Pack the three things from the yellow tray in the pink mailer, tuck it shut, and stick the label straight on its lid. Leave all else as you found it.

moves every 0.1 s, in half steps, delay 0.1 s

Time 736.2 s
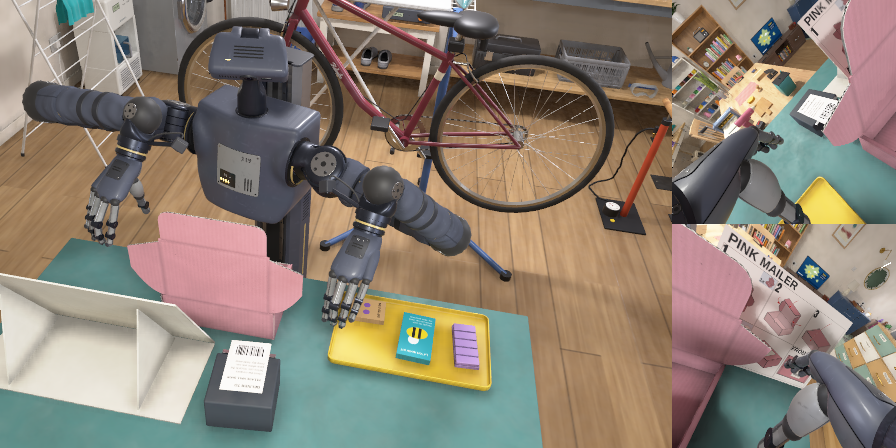C538 R408695489500600500457500410096t515488623i521606624m504606625r487607622l472604602e351664554 L517699449500600500543500590096t515512623i521394624m504394625r487393622l472396602e577703505

hold
R500496500 L500496500
R500490500e500490500 L500490500e500490500
R500480500e500480500 L500482500e502478503
R501472502e500472500 L501470502e502468503
R500464503e500466500 L498462501e498466497
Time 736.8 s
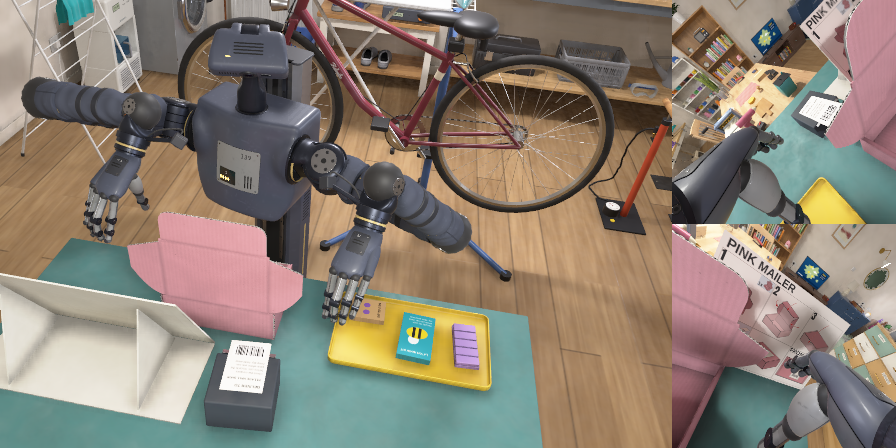C538 R408692489500600500457500410096t515488623i521606624m504606625r487607622l472604602e351661554 L517696449500600500543500590096t515512623i521394624m504394625r487393622l472396602e577701505

R500456500e500458500 L498456501e494466492
R500448500e501454502 L500450500e491462489
R500454500e501458502 L500454500e495462494
R500460500e500462500 L500460500e498464497
R500462500e500462500 L500462500e499462498
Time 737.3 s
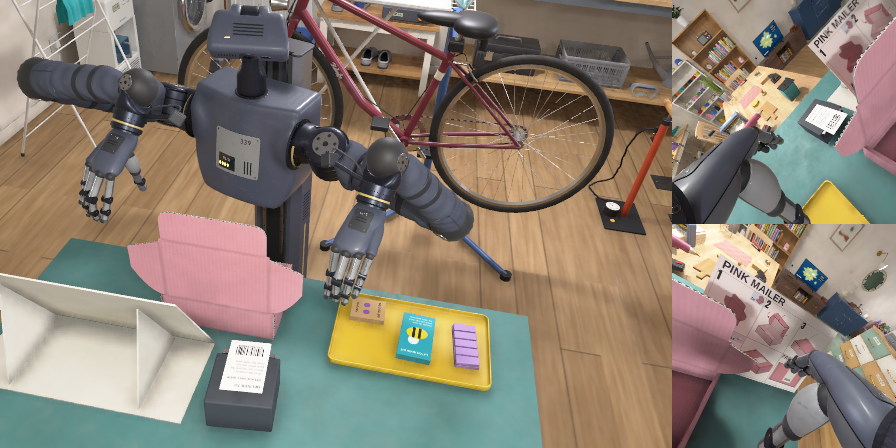C538 R408679489500600500457500410096t515488623i521606624m504606625r487607622l472604602e352650554 L518683449500600500543500590096t515512623i521394624m504394625r487393622l472396602e576691503

R500464500e500462500 L500462500e501462502
R500466500e499464498 L500464500e502462503
R500462500e499462498 L498462501e502458503
R498458501e500458500 L498458501e500458500
R498456501e500456503 L500456500e499458498
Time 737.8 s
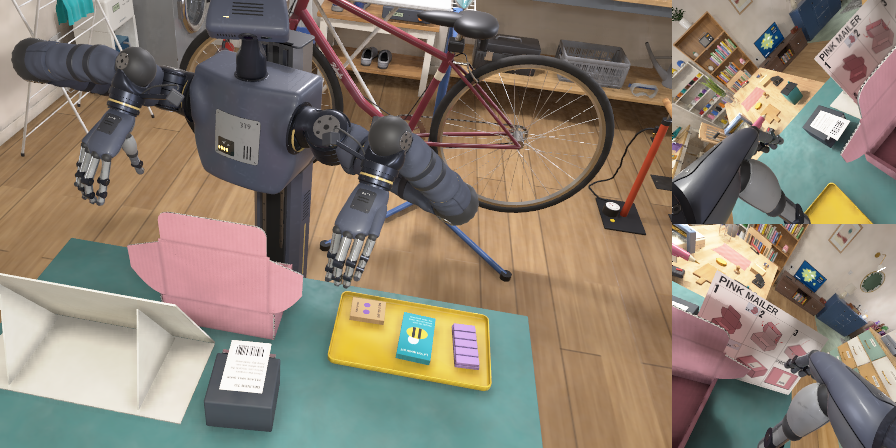C538 R408669489500600500457500410096t515488623i521606624m504606625r487607622l472604602e352639554 L517673449500600500543500590096t515512623i521394624m504394625r487393622l472396602e576680503

R500458500e500458500 L500460500e500460500
R500458500e500460500 L500460500e501458502
R500462500e500462500 L500460500e501460502
R500464500e500462500 L500462500e501462502
R500462500e500462500 L498460501e500462500
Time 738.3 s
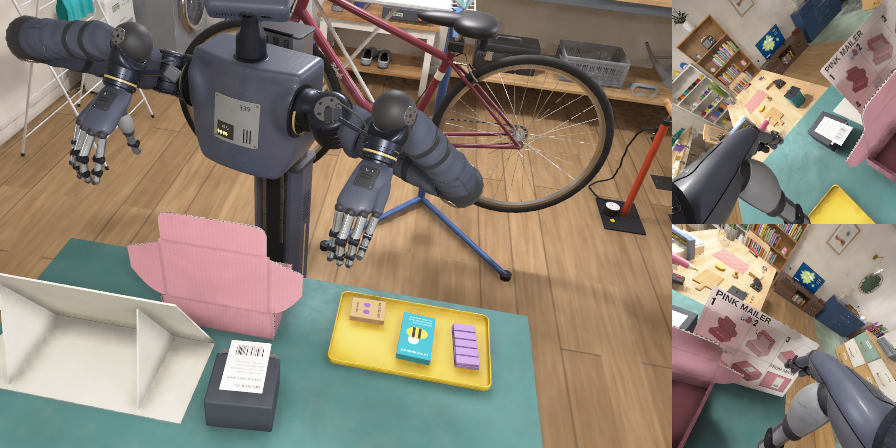C538 R408657489500600500457500410096t515488623i521606624m504606625r487607622l472604602e352628554 L518661449500600500543500590096t515512623i521394624m504394625r487393622l472396602e576669503

R501462502e500462500 L500462500e500462500
R500462503e500462500 L500462500e500462500
R500462500e500462500 L500462500e501462502
R500462500e500462500 L500462500e501462502
R500462500e500462500 L500462500e500462500
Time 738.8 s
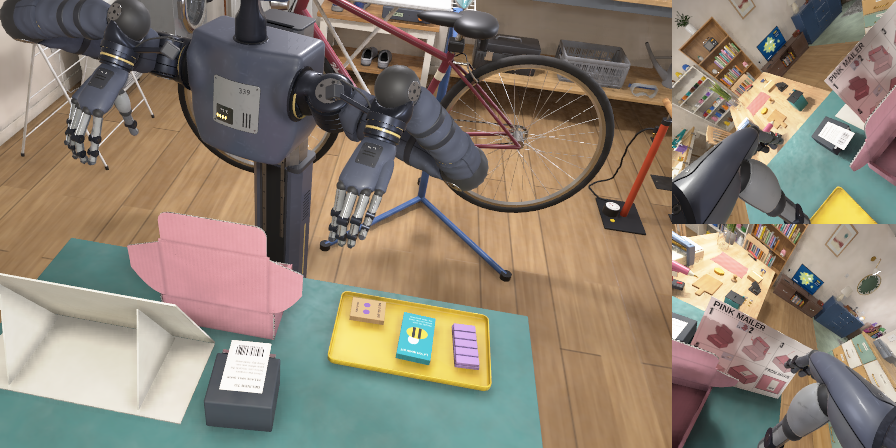C538 R408647489500600500457500410096t515488623i521606624m504606625r487607622l472604602e352617554 L517651449500600500543500590096t515512623i521394624m504394625r487393622l472396602e576658503

R500462500e500462500 L498462501e500462500
R500460500e500462500 L498460501e499462498
R498462501e500462500 L501462502e501462502
R498466501e497464500 L501466502e505460506
R500474500e497466500 L500474500e511456514
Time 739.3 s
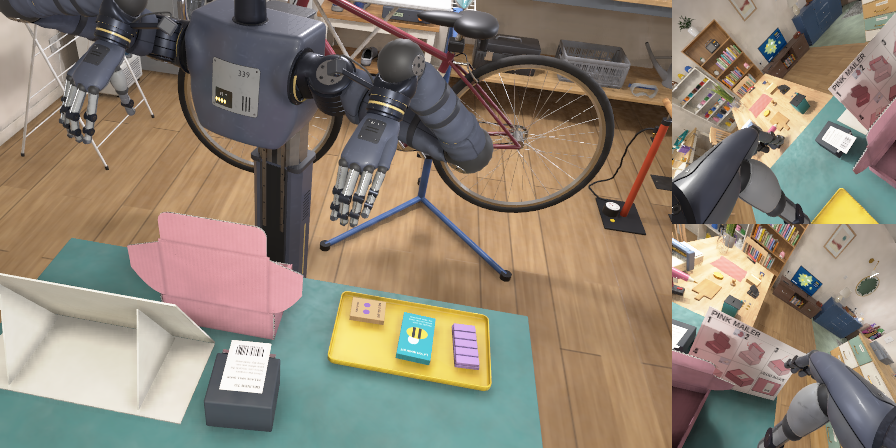C538 R408636489500600500457500410096t515488623i521606624m504606625r487607622l472604602e352607554 L518640449500600500543500590096t515512623i521394624m504394625r487393622l472396602e576648503

R500482500e499476498 L500482500e509468511
L500492500e502488503
hold
hold
R500498500 L500498500
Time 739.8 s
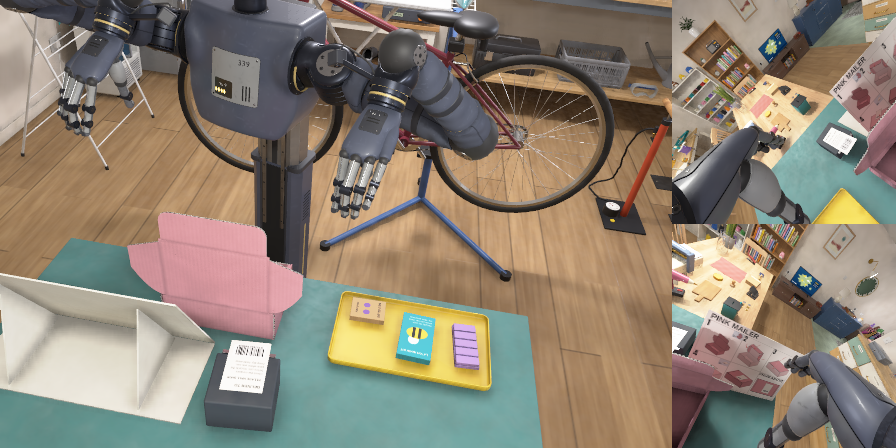C538 R408633489500600500457500410096t515488623i521606624m504606625r487607622l472604602e351602554 L517637449500600500543500590096t515512623i521394624m504394625r487393622l472396602e578641505

hold
hold
B498500496
B495500486
B491500474
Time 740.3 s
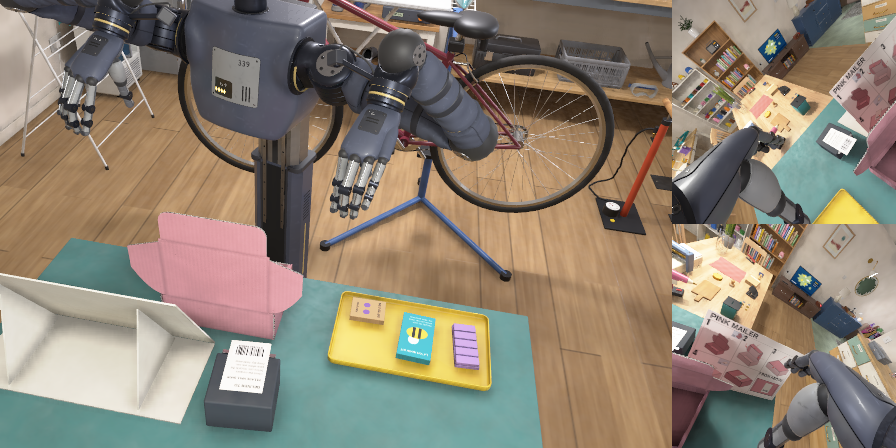C538 R407633490500600500456500410096t515488623i521606624m504606625r487607622l472604602e351602554 L517637448500600500544500590096t515512623i521394624m504394625r487393622l472396602e577641505

R496498505 B486500463
L496496505 B482501453
L496496505 B479501443
B477501437
B475502432
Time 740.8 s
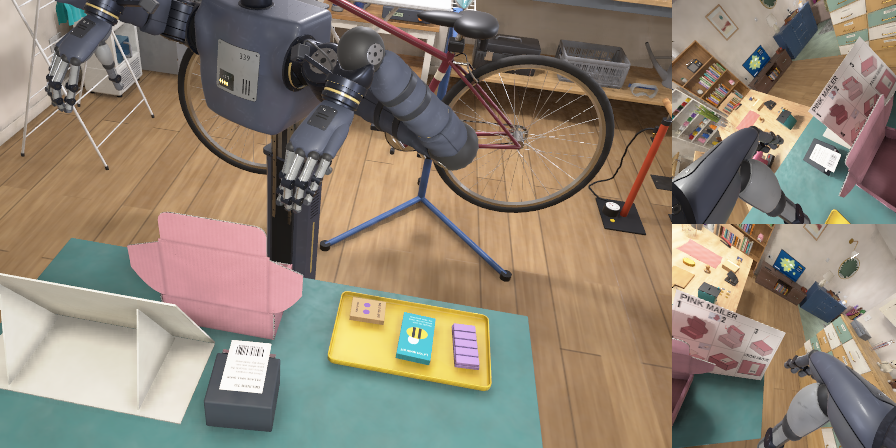C538 R395633510500600500441500419096t515488623i521606624m504606625r487607622l472604602e351602580 L495637450500600500559500581096t515512623i521394624m504394625r487393622l472396602e566642496

L500500500 B473502426
R500498503 B471502425
B471502425
B472502425
B473502428
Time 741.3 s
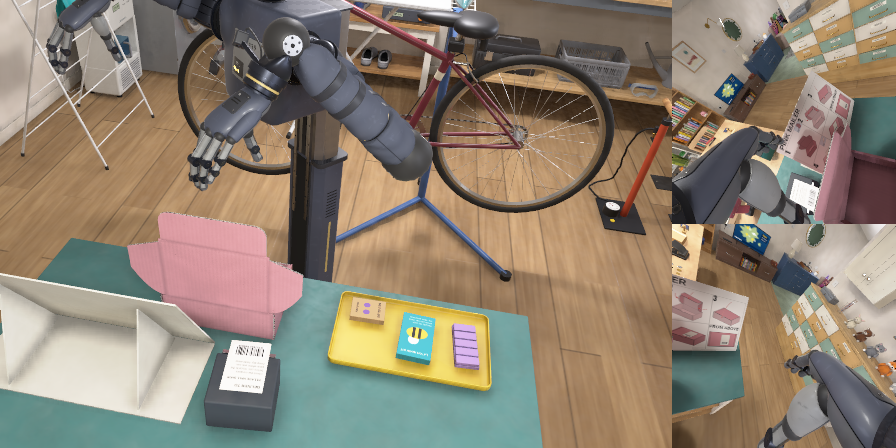C538 R383633547500600500421500439096t515488623i521606624m504606625r487607622l472604602e360602626 L462637461500600500579500561096t515512623i521394624m504394625r487393622l472396602e543642484

B475502433
B477502439
B480501447
L502500499 B483501456
R500500497 B487501465
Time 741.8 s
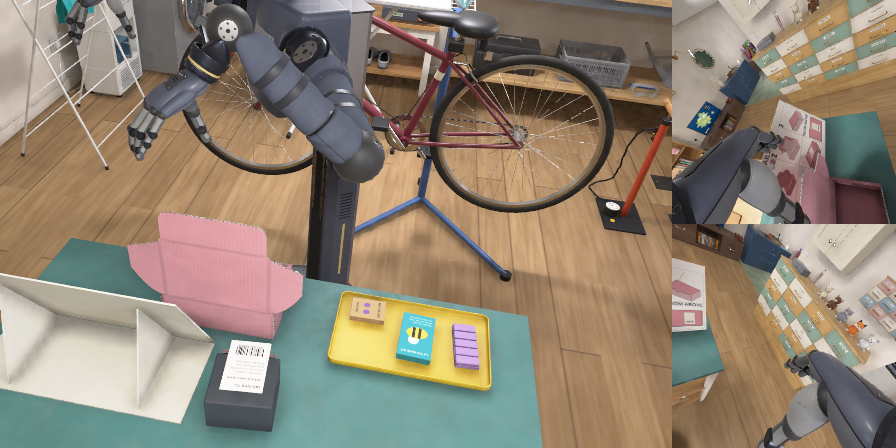C538 R381633579500600500408500460096t515488623i521606624m504606625r487607622l472604602e379602663 L438637477500600500591500540096t515512623i521394624m504394625r487393622l472396602e521642480

B491501475
R499502496 L500502497 B495501488
L502502496 B499501499
R499500496 B500501510
B500501522
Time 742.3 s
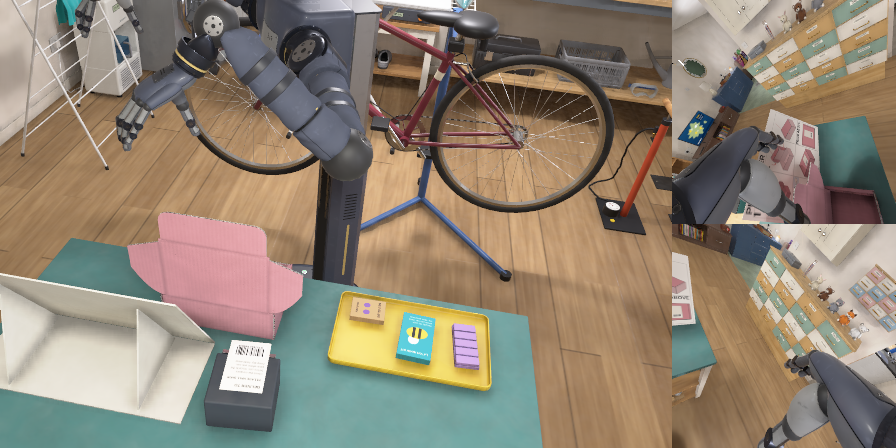C538 R382633587500600500406500465096t515488623i521606624m504606625r487607622l472604602e386602673 L434637482500600500594500535096t515512623i521394624m504394625r487393622l472396602e515641480

B500501533
R506498498 L504498499 B500500543
B500500552
L503500498 B500500561
R500500497 B500500567
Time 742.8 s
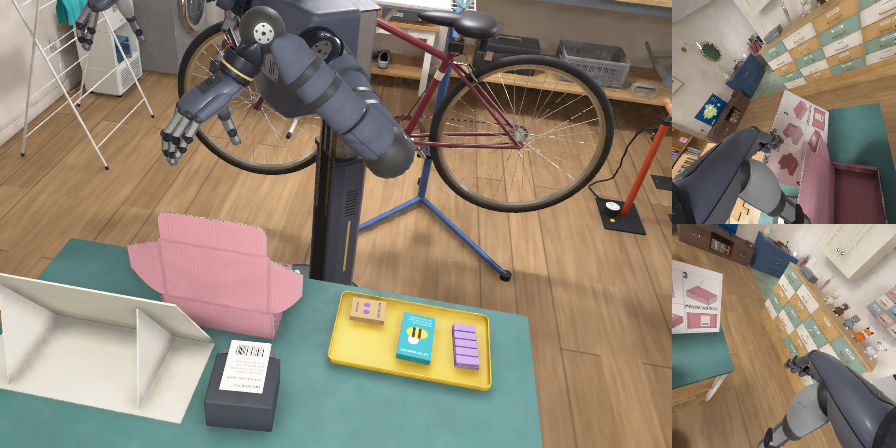C538 R389633569500600500413500451096t515488623i521606624m504606625r487607622l472604602e380602657 L456637473500600500587500549096t515512623i521394624m504394625r487393622l472396602e535641484

B500500572
B500500575
B500500576
B500500576
B500501575
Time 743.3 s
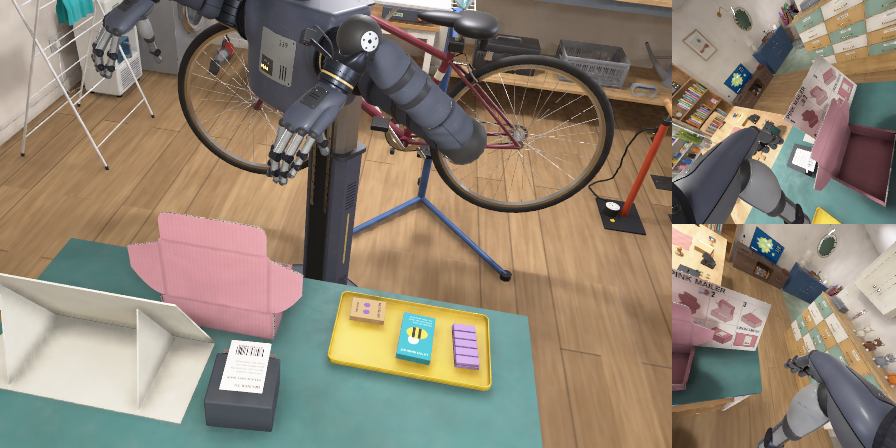C538 R408633540500600500430500428096t515488623i521606624m504606625r487607622l472604602e375602623 L499637467500600500570500572096t515512623i521394624m504394625r487393622l472396602e571641500

B499501572
B499501566
B500501560
B500501552
B499501542
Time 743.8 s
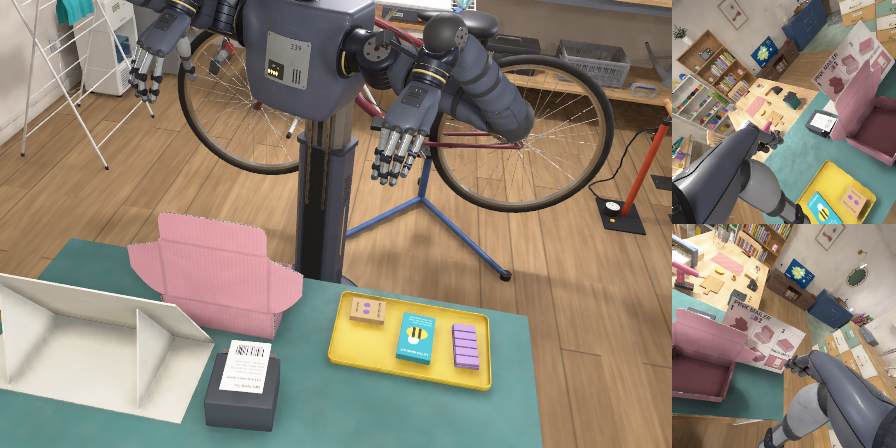C538 R432633520500600500451500413096t515488623i521606624m504606625r487607622l472604602e378602590 L538637473500600500549500587096t515512623i521394624m504394625r487393622l472396602e600641524

R497500502 B499501532
L497498502 B500501522
R497500502 B500501510
R496500501 L494500499
hold
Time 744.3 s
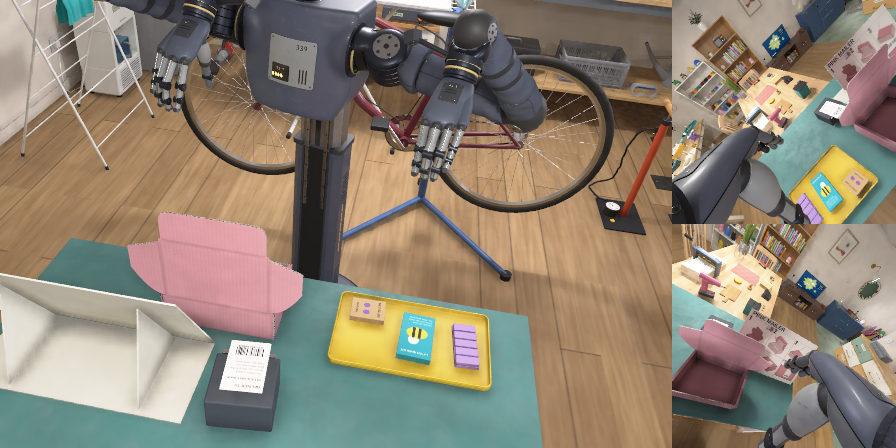C538 R441633515500600500459500409096t515488623i521606624m504606625r487607622l472604602e382601578 L551637477500600500541500591096t515512623i521394624m504394625r487393622l472396602e610641535

hold
R500500500
hold
hold
hold
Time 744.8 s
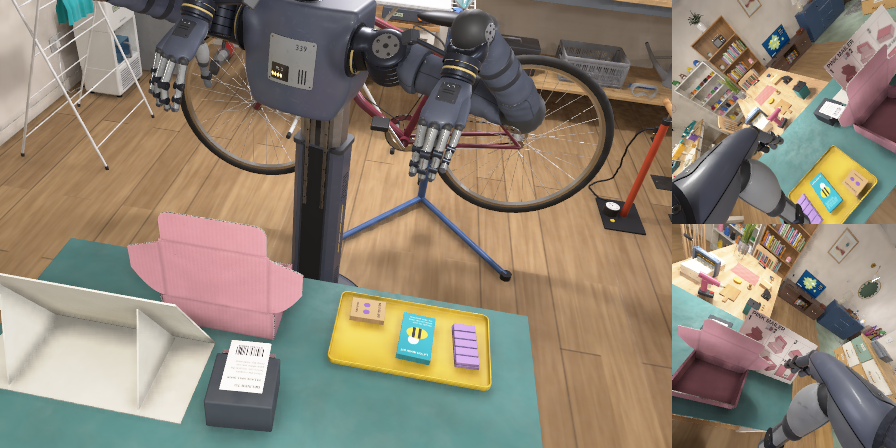C538 R440633515500600500459500409096t515488623i521606624m504606625r487607622l472604602e382602578 L550637477500600500541500591096t515512623i521394624m504394625r487393622l472396602e609641535

hold
B500500500
R504502502500500497500
R511506501503500490500
R520512503504500482500
